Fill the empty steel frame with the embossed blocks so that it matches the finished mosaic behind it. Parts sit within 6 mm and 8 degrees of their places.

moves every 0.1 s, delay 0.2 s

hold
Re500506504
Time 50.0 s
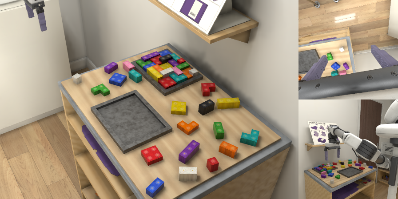C541 R398670556499600500443500582110e320636518

Re501516510
Re502522513
Re503518511
hold
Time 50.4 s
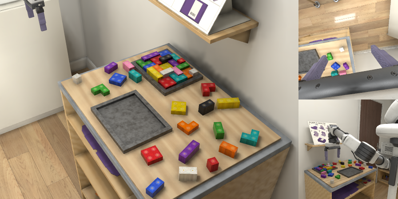C541 R398670556500600500443500582110e321641522

hold
hold
B501498500
B505492499
B510484497
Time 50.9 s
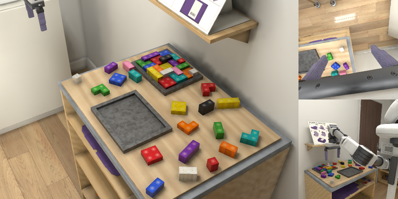C541 R398670556499600500443500582110e321644523

B515475496
B519469495
B522464495
B523462494
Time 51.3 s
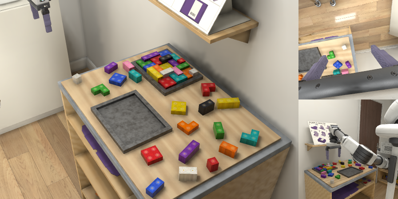C541 R407670551500600500444500583110e332644518

B524461494
B523462494
B522465495
B519470495
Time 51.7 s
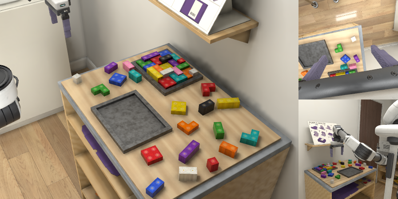C541 R427670542499600500446500584110e352643510

B515476496
B510483497
B505491499
hold
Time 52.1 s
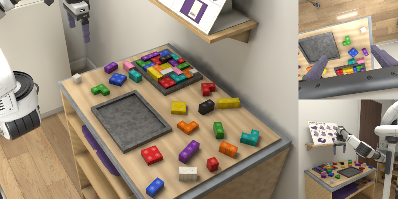C541 R442670535499600500447500585110e364643505

hold
hold
hold
hold
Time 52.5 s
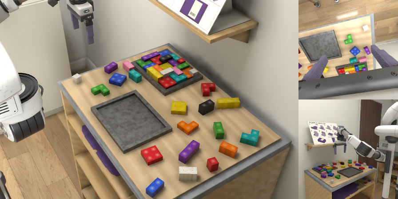C541 R443670534499600500447500585110e365643504

hold
R500501500
R501508500e498495496
R502517501500499500460e495492493
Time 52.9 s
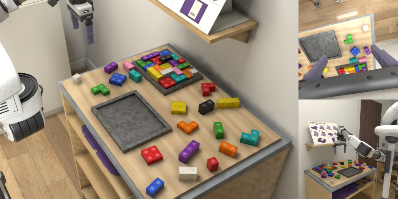C541 R443670534499600500447500585110e365644504

R502528502500499500460e495501497
R502538503500499500460e495513502
R503547504500498500500e495521505
R504552503500498500460e495524506
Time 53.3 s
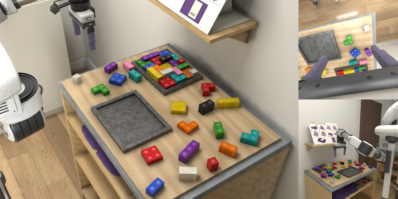C541 R444681535499600500446500584097e363644503

R504554503500498500460e496525506
R504554503500498499471e498525506
R504553504e499526506
R504551503501499500500e500525506
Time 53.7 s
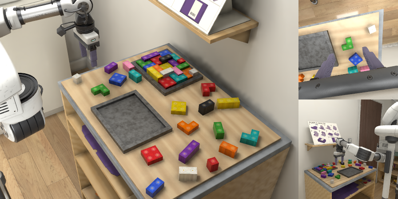C541 R446704536499600499443500582059e362655506

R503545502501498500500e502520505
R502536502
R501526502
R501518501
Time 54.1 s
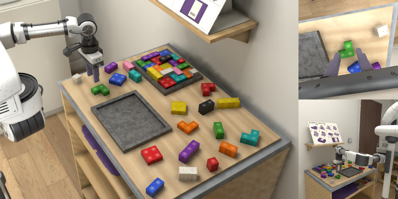C541 R447723537500600500441500581041e362664508

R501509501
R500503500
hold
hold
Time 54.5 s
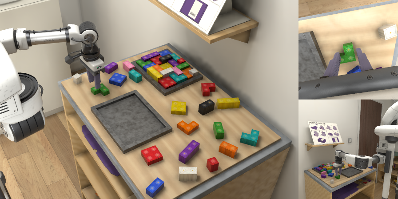C541 R447728537500600500441500581041e362667509

hold
R500495503500499500500
R500491508500499500528
R499491517500498500500
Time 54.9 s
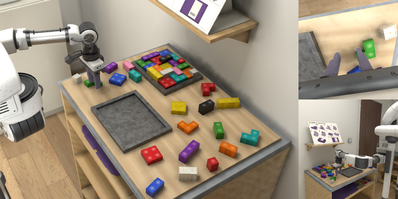C541 R447727538500600500441500581041e362666509

R498494524500497500500
R498499525500496500500e508498505
R499504523500497500500e508499505
R499508516500498500500
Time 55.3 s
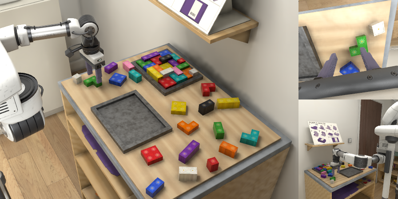C541 R447725546500600500438500578069e364665510

R500509509
R500506504
R500502501
hold
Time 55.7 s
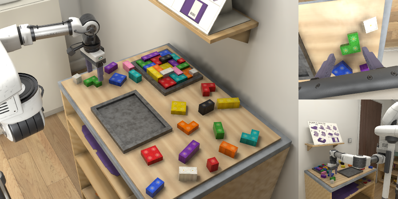C541 R447728551500600500436500577069e366667511

hold
R498505502500499501500
R497511504
R498514503
R499513501
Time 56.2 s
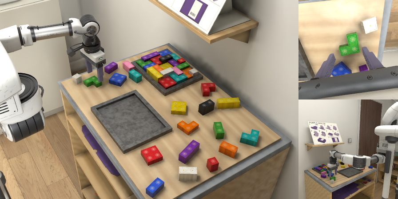C541 R446730552499600500436499577069e366668511

R500510500
R500508500
hold
hold
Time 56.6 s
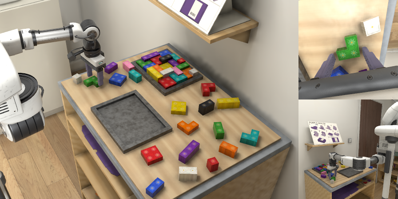C541 R446734552499600500436499577069e366671512

R500500500500500500474
hold
R500500500
hold
hold
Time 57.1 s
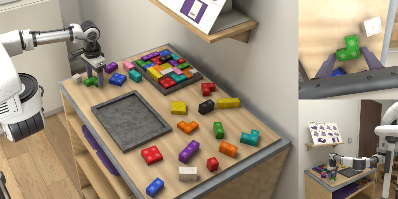C541 R446735552499600500436499577058e366671512

hold
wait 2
R500493498500503500500
R501487496500507500500
R502485494500513500500e500489499
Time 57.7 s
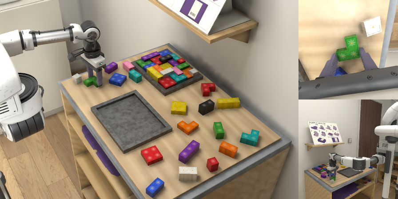C541 R446734552499600500437500578054e366670511

R502488492500517500500
R502491490500519500500
R502493490500519500500
R503495490499519500500
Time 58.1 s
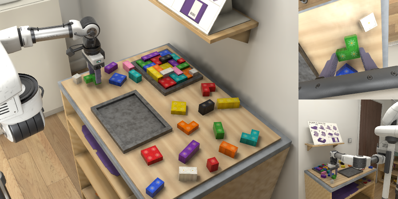C541 R447729549499600500456499590054e365667511

R503496490499519500500
R503497490500519500500e499496499
R503498490500519500500
R503498491500520500500
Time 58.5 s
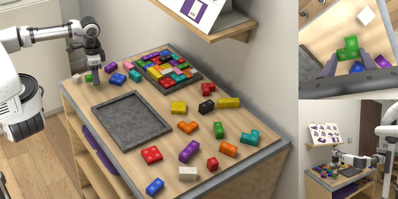C541 R448727545499600500483500599054e365667510

R503499490500520500500
R502498490500519500500
R503498490500519500500
R503498491500519500500e500499500
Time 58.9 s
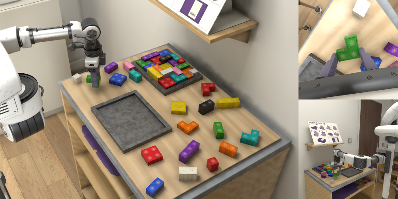C541 R449726540499600500512500599054e364667510

R503498491500519500500e501496500
R503498490500519500500
R502499490500519500500
R502498491500519500500
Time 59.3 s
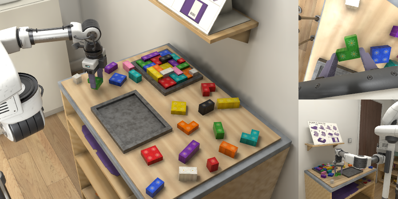C541 R450725536499600500539500592054e364667510

R503498491500519500500
R503498490499519500500
R503499490499519500500e500498500
R503499490500519500500
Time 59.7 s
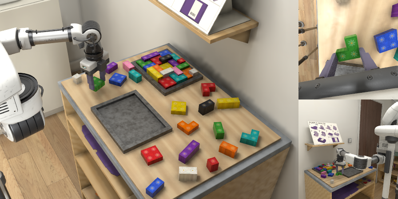C541 R451724532499600500564500577054e364668510

R502498490500519500500
R502498490500519500500
R503498491500519500500
R503498491500519500500
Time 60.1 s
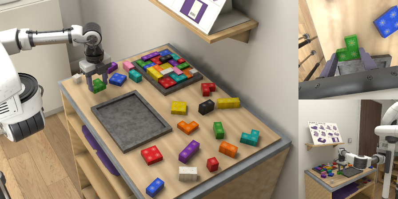C541 R452724528499600500583500556054e364668510

R503499491500520500500
R503499490500520500500e502500501
R503499490500519500500e502499501
R503499490500519500500e502500501
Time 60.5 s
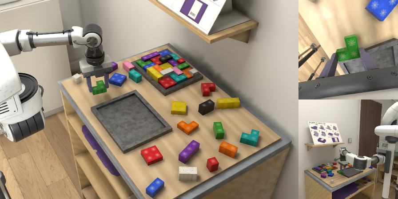C541 R453723524499600500595500530054e364669510

R502500490500519500500e500501500
R502500490500519500500e500501500
R503500491500519500500e501500501
R503500491500519500500
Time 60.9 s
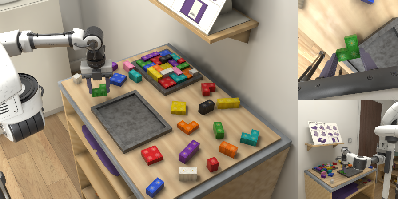C541 R454723520499600501600501502054e365669511

R503500490500519500500
R503500490500519500500
R503500491500519500500
R502500491500519500500
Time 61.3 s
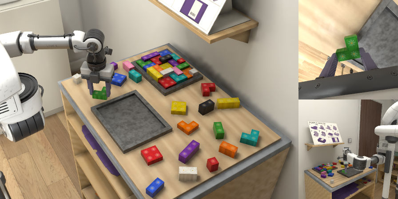C541 R456723516500600501597501474054e366669511

R502500490499519500500
R503501490499519500500e504501502
R503502490500519500500e504500502
R503503490500519500500e504501502
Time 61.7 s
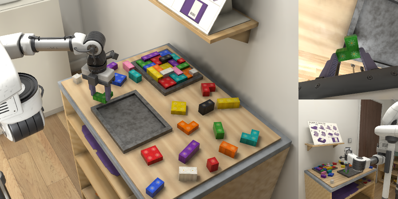C541 R457723512500600500585500448054e367671512

R502504490500519500500e502503501
R502506490500520500500e502504501
R503507491500519500500
R502509493500515500500
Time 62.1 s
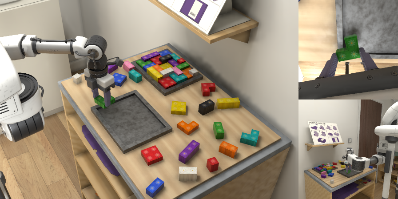C541 R458725507500600500567500426054e368672512

R501511494500511500500
R501507497500506500500
hold
R500500500
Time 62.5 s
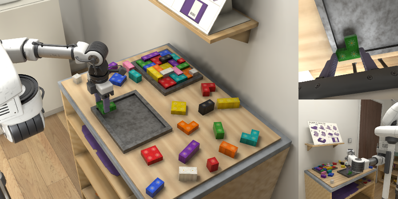C541 R458729505500600500553500415054e369674513

R500500500500500500500
hold
R500502500
R499504499
R499505499
R500505500
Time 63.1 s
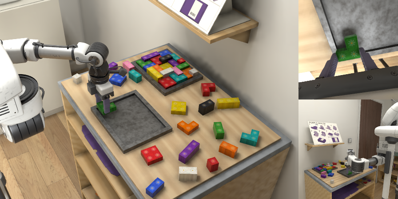C541 R458729505500600500553501415054e369675513

R499506501
R499506501
R498505500
R499504500
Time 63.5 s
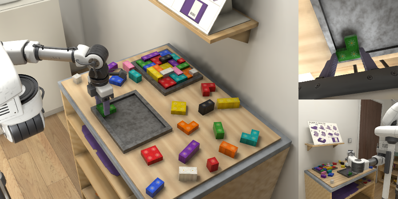C541 R458732505500600500553500415054e368676513

R499504500
hold
R500500500
hold
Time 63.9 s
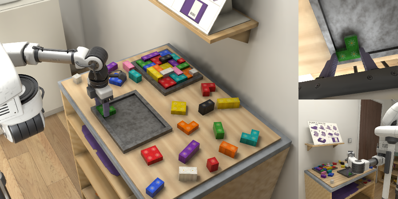C541 R458733505500600500553500415054e368677513

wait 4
R500500500500500500510
R499500500500500500508
hold
hold
hold
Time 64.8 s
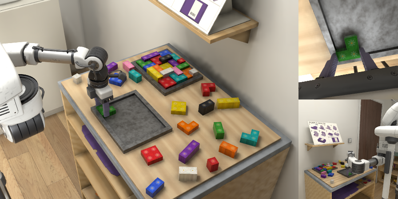C541 R458733505500600500553500415054e368677512

hold
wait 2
R501492500
R504484501500499500500
R516480502500495500500
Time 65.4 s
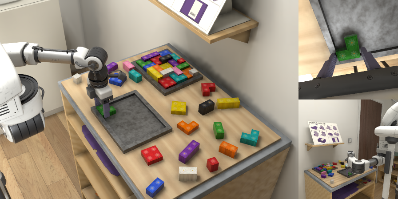C541 R457733505500600500553500415062e368676513

R529481502500490500507
R541487503499486500500e543488519
R549493504500483500500
R552497504500481500500
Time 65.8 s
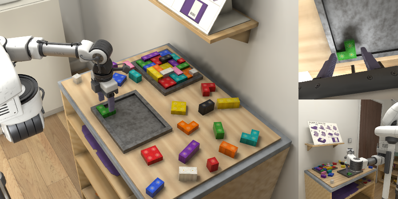C541 R466725506500600500561501421062e379672518

R553498504500481500500
R552499505500481499500e551497510
R552499505500481499500e552495506
R552500505500482500500e551495503
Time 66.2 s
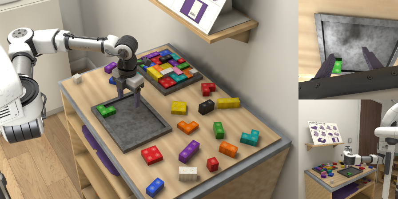C541 R488724507499600500580501440069e402670524

R553500505500482500500e550499500
R552499505501482499500e548499497
R550501504501482499500e548499494
R543504504501484499500e541500493
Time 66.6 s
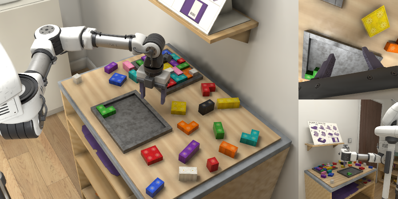C541 R510723509499600499593501464069e424668524

R535508504500488499500e533502493
R523511503500492499500e522504495
R513510502500495500500e513507497
R505507501e504504499
